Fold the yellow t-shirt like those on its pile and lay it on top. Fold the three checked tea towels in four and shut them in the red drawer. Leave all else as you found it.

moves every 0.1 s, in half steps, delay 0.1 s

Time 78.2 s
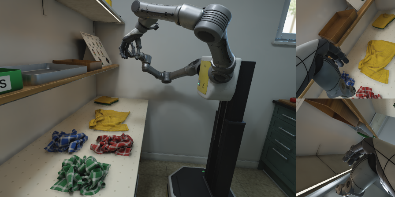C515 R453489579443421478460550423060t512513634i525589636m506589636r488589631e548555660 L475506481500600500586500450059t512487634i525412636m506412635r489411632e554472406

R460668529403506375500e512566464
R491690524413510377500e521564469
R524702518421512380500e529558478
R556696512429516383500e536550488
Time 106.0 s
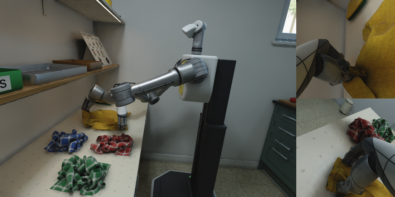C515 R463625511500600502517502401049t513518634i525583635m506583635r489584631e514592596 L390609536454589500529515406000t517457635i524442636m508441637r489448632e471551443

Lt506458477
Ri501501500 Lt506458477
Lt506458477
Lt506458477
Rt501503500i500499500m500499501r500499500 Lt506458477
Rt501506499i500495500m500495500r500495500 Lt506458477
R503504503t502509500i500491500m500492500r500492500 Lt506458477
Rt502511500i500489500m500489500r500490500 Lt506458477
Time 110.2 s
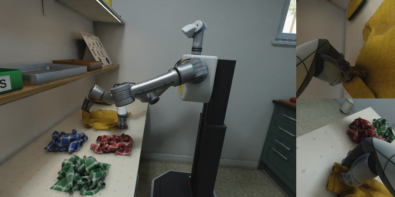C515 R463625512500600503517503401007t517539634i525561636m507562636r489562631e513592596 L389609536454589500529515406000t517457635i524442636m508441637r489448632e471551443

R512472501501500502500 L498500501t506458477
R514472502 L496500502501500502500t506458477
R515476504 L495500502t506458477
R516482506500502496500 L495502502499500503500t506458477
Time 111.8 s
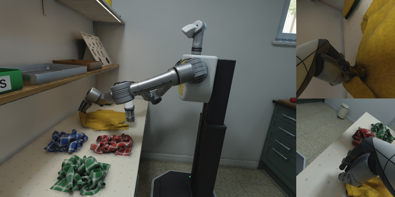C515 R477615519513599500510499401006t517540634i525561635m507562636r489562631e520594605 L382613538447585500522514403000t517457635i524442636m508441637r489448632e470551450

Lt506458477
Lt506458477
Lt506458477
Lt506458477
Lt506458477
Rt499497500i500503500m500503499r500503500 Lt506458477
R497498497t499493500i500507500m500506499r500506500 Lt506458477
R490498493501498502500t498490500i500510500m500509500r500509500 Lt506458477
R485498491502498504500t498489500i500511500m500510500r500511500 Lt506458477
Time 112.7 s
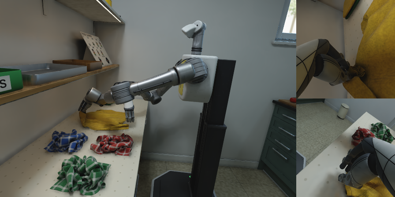C515 R476615519513599500510499401015t516535634i525566635m507566635r489567631e519594604 L382613538447585500522514403000t517457635i524442636m508441637r489448632e470551450

R482500490501498506500t498489500i500511500m500511500r500511500 Lt506458477
R482500489501498506500t498489500i500511500m500511500r500511500 Lt506458477
R482498489501496506500t498490500i500510500m500510500r500510500 Lt506458477
R482498490501496506500t499494500r500506500 Lt506458477
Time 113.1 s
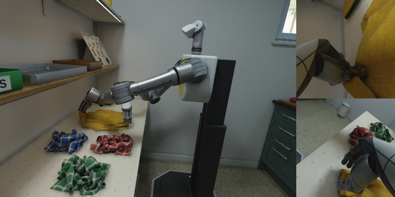C515 R471616517509600501512500401043t514521634i525580635m507580635r489581631e516593602 L382613538447585500522514403000t517457635i524442636m508441637r489448632e470551450

R482498490501498506500 Lt506458477
R485498491501498506500 Lt506458477
R486500493501498506500e492498486 Lt506458477
R486502493501498506500 Lt506458477
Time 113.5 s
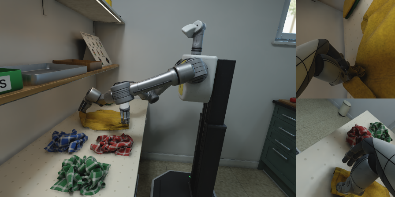C515 R467616515505600502514501401051t513517634i525585635m507585635r489585631e513591600 L382613538447585500522514403000t517457635i524442636m508441637r489448632e470551450

R487506495500498504500 Lt506458477
R489512494502498504500 Lt506458477
R489516496502498504500 Lt506458477
R491516495502498504500 Lt506458477
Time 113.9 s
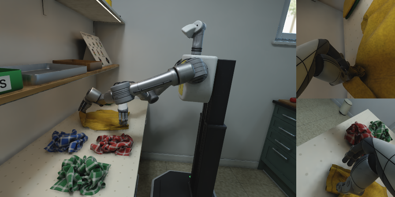C515 R464618513502600503516503401051t513517634i525585635m507585635r489585631e512591598 L382613538447585500522514403000t517457635i524442636m508441637r489448632e470551450

R494516496 Lt506458477
R497512497500500504500 Lt506458477
R500508500 Lt506458477
Lt506458477
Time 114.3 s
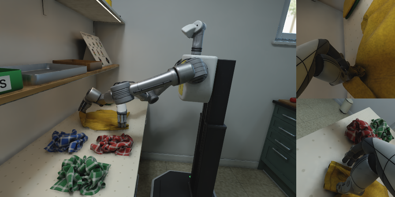C515 R462621513500600503516503401051t513517634i525585635m507585635r489585631e512591597 L382613538447585500522514403000t517457635i524442636m508441637r489448632e470551450

R500500500 Lt506458477
Lt506458477
Lt506458477
R503500501 Lt506458477
R503508501 Lt506458477
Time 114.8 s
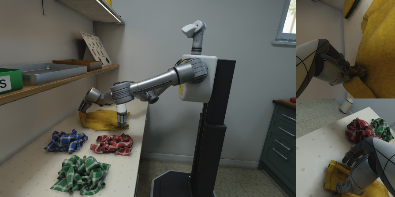C515 R462622513500600503516503401051t513517634i525585635m507585635r489585631e512591597 L382613538447585500522514403000t517457635i524442636m508441637r489448632e470551450

R503516501 Lt506458477
R503516501 Lt506458477
R503512501 Lt506458477
R503510501 Lt506458477
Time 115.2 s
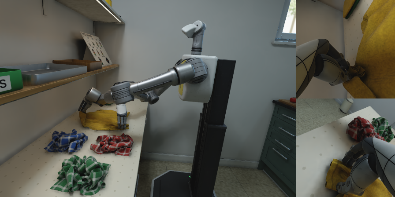C515 R462625513500600503516503401051t513517634i525585635m507585635r489585631e513592597 L382613538447585500522514403000t517457635i524442636m508441637r489448632e470551450

R503508501 Lt506458477
R501506502 Lt506458477
R501504502t500499500m500501502 Lt506458477
Lt506458477
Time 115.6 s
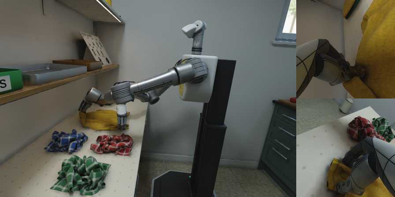C515 R462625513499600503516503401051t513517634i525585635m507584634r489585631e513592597 L382613538447585500522514403000t517457635i524442636m508441637r489448632e470551450

R501504502502500499500 Lt506458477
Lt506458477
Lt506458477
Rm499502502 Lt506458477
Lt506458477
Rt500502500i500499500m500500501r500499500 Lt506458477
R501504502t501505500i500495500m500496500r500495500 Lt506458477
Rt501508500i500492500m500492500r500492500 Lt506458477
Rt502510500i500490500m500489500r500490500 Lt506458477
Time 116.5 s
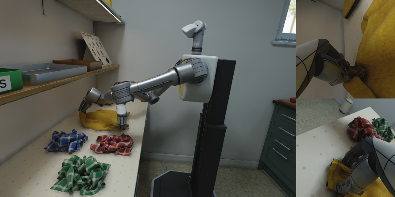C515 R462625513500600502517502401048t513519634i525583635m507583635r489583631e513592597 L382613538447585500522514403000t517457635i524442636m508441637r489448632e470551450

Rt502511500i500490500m500501500r500489500 Lt506458477
Rt502511500i500489500m500503500r500489500 Lt506458477
Rt502510500i500489500r500489500 Lt506458477
Rt500504499i500498500m500498501r500501500 Lt506458477
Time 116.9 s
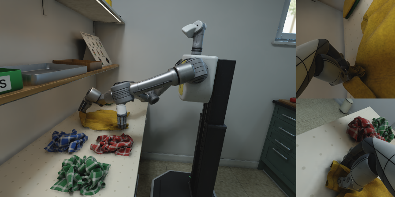C515 R462625513500600503517503401028t515531634i525571635m507580635r489570631e513592597 L382613538447585500522514403000t517457635i524442636m508441637r489448632e470551450

Rt502518493i499489496m500490499r500501500 Lt506458477
Rt503531486i497481492m499485497r500501500 Lt506458477
R502502504t504532484i497480492m499486496 Lt506458477
Rt502524488i498485494 Lt506458477
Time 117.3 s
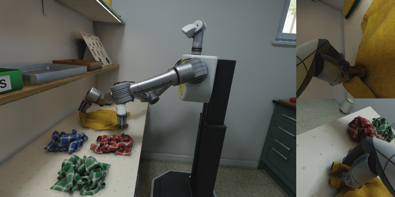C515 R462625513500600503517503401005t518546630i524562633m507573634r489568631e513592597 L382613538447585500522514403000t517457635i524442636m508441637r489448632e470551450

R503502501t502524488i498483493m500495499r500498500 Lt506458477
Rt502524488i498482493m500495499 Lt506458477
Rt502524488i498481493m500494499r500498500 Lt506458477
Rt502525487i498480492m500494498r500498500 Lt506458477
Rt502525487m500493498r500497500 Lt506458477
Rt502525487i497480492 Lt506458477
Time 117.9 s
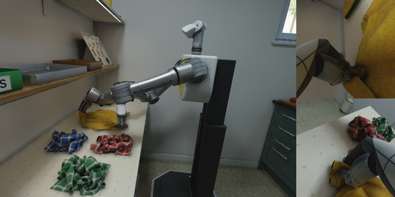C515 R462625513500600503516503401001t518548630i525563635m506567633r489564631e513592597 L382613538447585500522514403000t517457635i524442636m508441637r489448632e470551450

Rt502523488i497481492m500494498 Lt506458477
Rt502522489i498481493r500499500 Lt506458477
Rt502521490i498482493m500495499 Lt506458477
Rt502520491i498483494m500496499 Lt506458477
Rt503526487i496480492m500493498r500499500 Lt506458477
Rt503528486i497479491m500493497 Lt506458477
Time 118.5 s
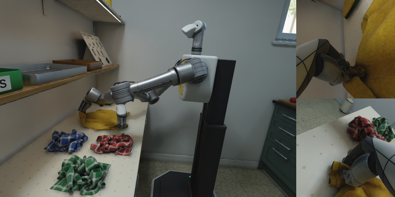C515 R462625513500600503516503401001t518547631i525562635m506566634r489562631e513592597 L382613538447585500522514403000t517457635i524442636m508441637r489448632e470551450

R503506501t503529485i497478490r500499500 Lt506458477
Rt503529485m499493497r500498500 Lt506458477
Rt503528485m499492497 Lt506458477
Rt503528485i491481492r500498500 Lt506458477
Rt503527485m500491497 Lt506458477
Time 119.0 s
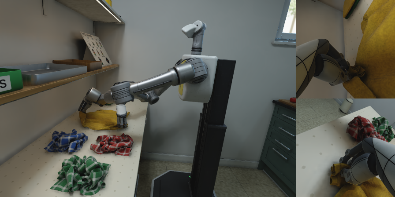C515 R462625513500600503516503401000t519550631i531559634m506565634r489560632e513592597 L382613538447585500522514403000t517457635i524442636m508441637r489448632e470551450

Rt503528485 Lt506458477
Rt503528484i490481491r500498500 Lt506458477
R504500500t503529484i490480491m500491496 Lt506458477
R505494502t503529484 Lt506458477
R507484501t503529484 L504498500t506458477
R509474500t503528484i492477489m499491496 Lt506458477
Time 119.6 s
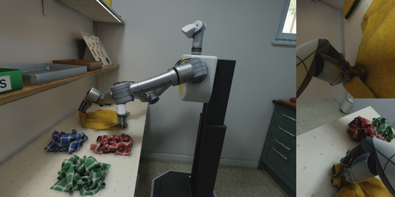C515 R462624513500600503516503401000t519552631i528561636m507564634r489557632e513592597 L382613538447585500522514403000t517457635i524442636m508441637r489448632e470551450

R512470501t503527484i493475489 L505498502t506458477
R514472502501498502500t503527484r500499500 L505498502t506458477
R517478503502500499500t503527484 L506498504498502501500t506458477
R518486505499502494500t503528484 L506498504t506458477
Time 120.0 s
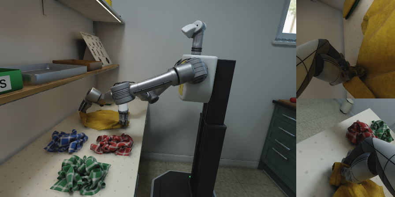C515 R464619514499600504517504402000t519552631i525564637m506563634r489557632e513591599 L383613538447585500522514403000t517457635i524442636m508441637r489448632e470551450

R517492508499504492500t503528484i495472487 L507498506t506458477
R519494513498504490500t503528484 L507500506500502500500t506458478
R522496519498504490500t503528484 L508500507498502501500t506458478
R524496524498504490500t503527484m500491496 L508500512498502501500t506458477m498515492
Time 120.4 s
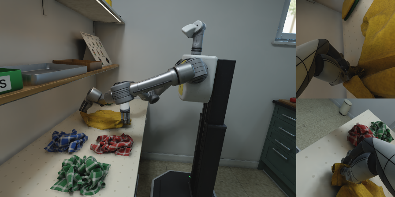C515 R468617516505600502514502401000t519552631i527563637m506563634r489556632e514591600 L383614539447585500520513403000t517457635i524442636m508441637r489448632e470551450

R525496526498504490500t503527484i493473488 L508500514t506458478
R524498524499504492500t503527484 L508500512500502500500t506458478
R520498520499504494500t503527484 L507500510t506458478
R516498515499502494500t503528484 L505500506498502501500t506458477
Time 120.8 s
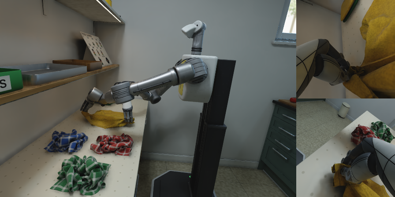C515 R473617521511599501511499401000t519552631i527563637m506563634r489556632e518593605 L384614542447585500519512403000t517457635i525442636m507441637r489448632e470551452

R511500510t503528484 L503500503t506458477
R506500504501500497500t503528484 Lt506458477
Rt503528484 Lt506458477
Rt503528483 L504498498t506458477
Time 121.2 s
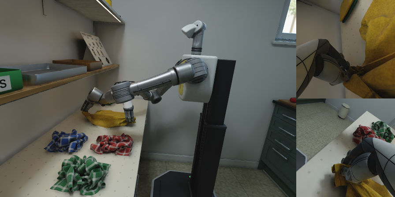C515 R475617523514599500511499401000t519552631i527563637m506563634r489556632e520593607 L385614543447585500518512402000t517457635i525442636m507441637r489448632e469551453

Rt503528483r500499500 Lt506458477
Rt503528483 Lt506458477
Rt503528483 Lt506458477
Rt503528483 Lt506458477
Rt503528483 Lt506458477
Rt503528483 Lt506458477
Rt503528483 Lt506458477
Rt503528483 Lt506458477
Rt503528483 Lt506458477
Rt503528483 Lt506458477
Rt503528483 Lt506458477
R501504502501502502500t503528483 L503502501t506458477
R502510504500504504500t503528483 L505508502501500497500t506458477
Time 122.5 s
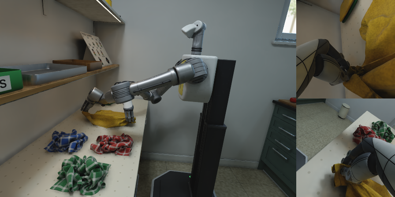C515 R475617523514599501511499401000t519552631i527563637m506563634r489556632e519593607 L385614543447585500518512402000t517457635i525442636m507441637r489448632e469551453

R503516507500504504500t503528483 L507516506t506458477
R501518508501504506500t503528483 L508518507501500497500t506458477
R501520508499506507500t503528483 L507518506501500497500t506458477
R501518508499506507500t503528483 L506516504501500497500t506458477
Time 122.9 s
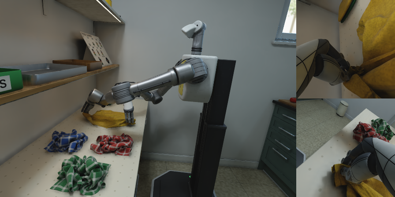C515 R475620524511599501508500400000t519552631i527563637m506563634r489556632e522595608 L386618544449586500519512403000t517457635i525442636m507441637r489448632e470552455

R501512506t503528483 L506514504499500498500t506458477
R502508505502502504500t503528483e510506498 L505508502499500498500t506458477
Rt503528483 Lt506458477
R502500499t503528483 Lt506458477
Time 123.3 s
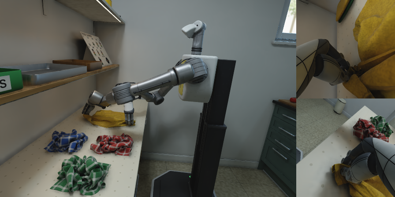C515 R474624526507600500505500400000t519552631i527563637m506563634r489556632e526597609 L386621545450587500519511403000t517457635i525442636m507441637r489448632e470553457

Rt503528483 Lt506458477
Rt503528483 Lt506458477
Rt503528483 Lt506458477
Rt502521488i495478490m500495497r500504500 Lt506458477
Rt498498498i497496496m501506500r500509500 Lt506458477
Rt495472503i498515499m501516501r500521500 Lt506458477
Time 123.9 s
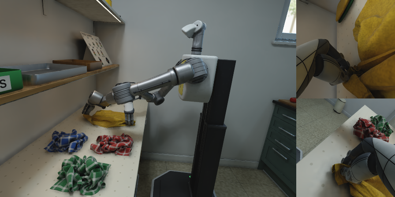C515 R474624526507600500505500400000t519552631i527563637m506563634r489556632e526597609 L386621545450587500519511403000t517457635i525442636m507441637r489448632e470553457

Rt494465503i498520499m500517501r500523500 Lt506458477
Rt494467502i499522500m500516501 Lt506458477
Rt498485500i499510499r500510500 Lt506458477
Rt499497500 Lt506458477
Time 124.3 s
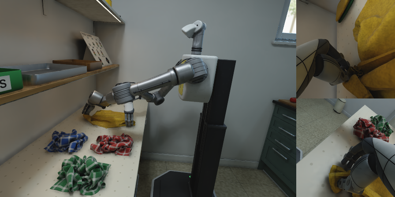C515 R474624526507600500504500400045t514520634i525582636m506581635r489581632e526597609 L386621545450587500519511403000t517457635i525442636m507441637r489448632e470553457

Rm500501500 Lt506458477
Lt506458477
Lt506458477
Lt506458477
Lt506458477
Lt506458477
Lt506458477
Lt506458477
Lt506458477
Lt506458477
R504488500499502503500 Lt506458477
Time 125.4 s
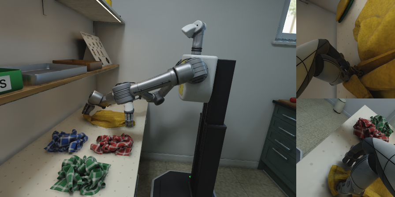C515 R474624526507600500504500400052t513517634i524585635m506585635r489585632e526597609 L386621545450587501519512403000t517457635i525442636m507441637r489448632e470553457

R507472501 Lt506458477
R510456502500504504500 Lt506458477
R511444506500508504500 Lt506458477
R511442515500510504500 Lt506458477
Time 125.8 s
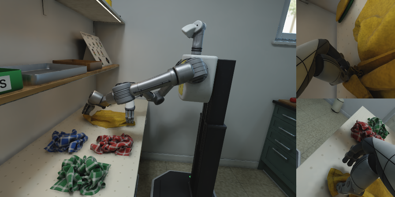C515 R475617526504600500502500400052t513517634i524585635m506585635r489585632e526596610 L386621545450587501519512403000t517457635i525442636m507441637r489448632e470553457

R509446524501510502500 Lt506458477
R506452543501510502500 Lt506458477
R506456561501512502500e514488540 Lt506458477
R505460574501512502500e523488546 Lt506458477
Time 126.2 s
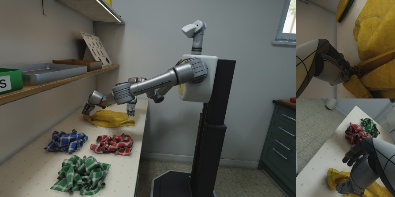C515 R477606534502600499494500400052t513517634i524585635m506585635r489585632e527594616 L386621545450587501519512403000t517457635i525442636m507441637r489448632e470553457

R507466583501512502500e529484555 Lt506458477
R506476585501512502500e535482559 Lt506458477
R505484583500512500500e538484555 Lt506458477
R502492581500512500500e539484548 Lt506458477
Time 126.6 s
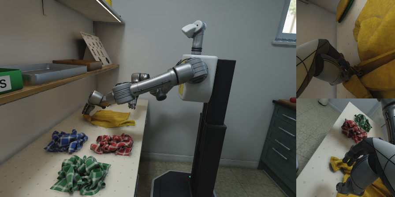C515 R478599552500600499484499401052t513517634i524585635m506585635r489585632e534591627 L386621545450587501519511403000t517457635i525442636m507441637r489448632e470553457

R500498577502512499500e541486543 Lt506458477
R501500574502514499500e540486539 Lt506458477
R499498575502514499500e542486538 Lt506458477
R497498572502514499500 Lt506458477
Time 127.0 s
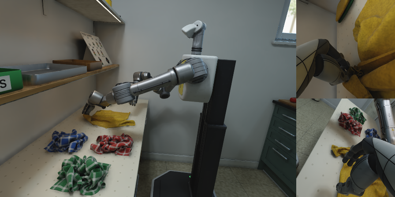C515 R477599569500600499474499403052t513517634i524585635m506585635r489585632e544588637 L386621545450587500519511403000t517457635i525442636m507441637r489448632e470553457

R499500564502512499500 Lt506458477
R499500551501510502500 Lt506458477
R499498536501506502500 Lt506458477
R500498520502504499500 Lt506458477
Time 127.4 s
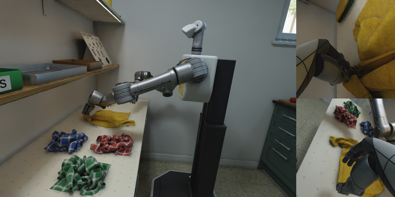C515 R477599582499600499466499406052t513517634i524585635m506585635r489585632e552585644 L386621545450587500519511403000t517457635i525442636m507441637r489448632e470553457

R501498506 Lt506458477
Lt506458477
Lt506458477
Lt506458477
Lt506458477
Lt506458477
R501498497 Lt506458477
Lt506458477
Lt506458477
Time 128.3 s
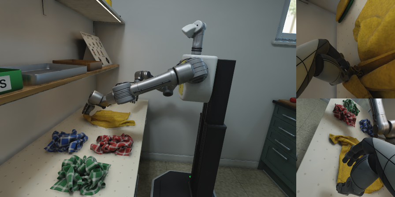C515 R476599584500600500465500406052t513517634i524585635m506585635r489585632e553584645 L386621545450587500519511403000t517457635i525442636m507441637r489448632e470553457

Lt506458477
Lt506458477
Lt505460478i496523489m499514492
Lt502476489i498510495m500504496r500491501
Lt498506498i500488499m500487499r500476501
Lt496524499i501477500m500476499r500471501
Lt495529500i500473500m499477500r500482499
Li500482500r500490498
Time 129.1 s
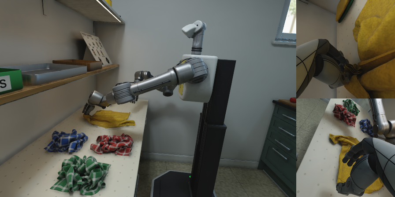C515 R476599584500600500465500406052t513517634i524585635m506585635r489585632e553584645 L386621545450587500519511403016t516463634i524432635m507429636r489427633e470553457

Lt499508500i500494500m500495500r500494499
Lt500501500
Li500501500
Lt500499500
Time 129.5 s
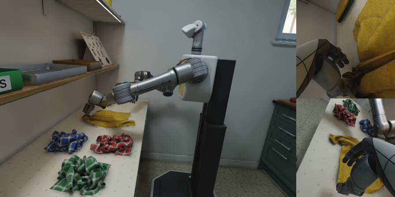C515 R476599584500600500465500406052t513517634i524585635m506585635r489585632e553584645 L386621545450587500519511402053t513484634i525415636m506415636r489415632e470553457

Lm500501500
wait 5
L503498497
hold
hold
R499498498 L504494498
R488496499 L505478496
R476496500 L506460493499500498500
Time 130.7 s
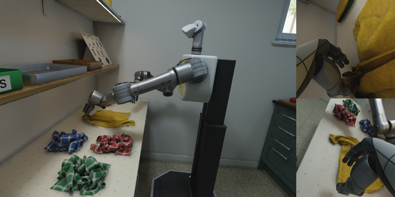C515 R476599584500600500465500406052t513517634i524585635m506585635r489585632e553584645 L386621545450587500519511402051t513483634i525415636m506416636r489415632e470553457

R461496502 L509446487499500494500
R449496504e454498486 L516440482500500491500
R441498501502500504500 L530442473499502487500
R439498497501500506500 L547450463498504481500
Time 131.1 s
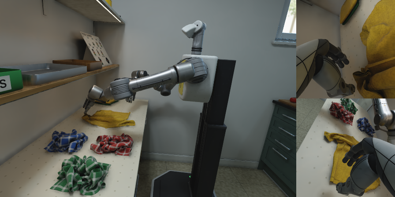C515 R468599585500600500465500406052t513517634i524585635m506585635r489585632e546583643 L388611543453588500519511402051t513483634i525415636m506416636r489415632e468545451

R438496495501500508500 L565456455498504477500e492432444
R438496495501500508500 L580462453498504477500e501440436
R438498495500500509500 L589470455498504477500e507454438
R440498494500500509500 L593478462498504477500e510462445
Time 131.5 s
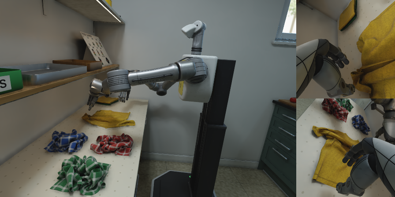C515 R454599584496600500466499406052t513517634i524585635m506585635r489585632e536582640 L401601535466594500518507402051t513483634i525415636m506416636r489415632e467533437

R444498493501502508500 L590488475499504478500e510470458
R448498491501502508500 L588494486497504479500e507478473
R448500482500502509500 L588498495497506479500
R449502475500502509500 L587498498498506481500
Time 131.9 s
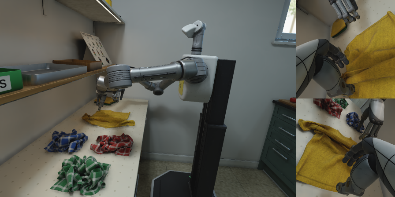C515 R441599583491600500465497406052t513517634i524585635m506585635r489585632e527580635 L421598529480598500516504401051t513483634i525415636m506416636r489415632e469527427

R451504465500502509500 L588500500499506483500
R454504457500504509500 L590500499499506483500
R460504455 L582500498499506483500
R466504458501502506500 L573500497500506485500
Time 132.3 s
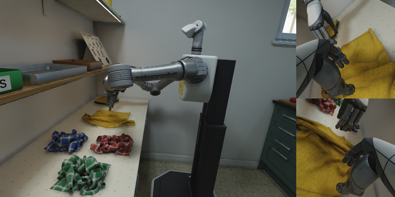C515 R429600576486599500464495407052t513517634i524585635m506585635r489585632e520580629 L439598529491600500512501401051t513483634i525415636m506416636r489415632e471526422

R476504467501502506500 L556500498499504489500
R485502476 L539500500499504494500
L522498501500502496500
hold
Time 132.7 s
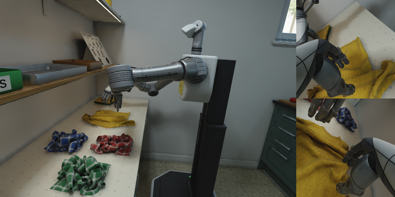C515 R423601569484599500463494407052t513517634i524585635m506585635r489585632e515580623 L452599529499600500509500400051t513483634i525415636m506416636r489415632e472527420

R502498499
hold
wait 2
L503500501
hold
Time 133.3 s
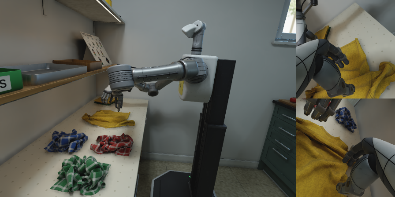C515 R423601569483599500463494407052t513517634i524585635m506585635r489585632e515580623 L452599529500600500509500400051t513483634i525415636m506416636r489415632e472527420

hold
hold
B501496500
B505484500
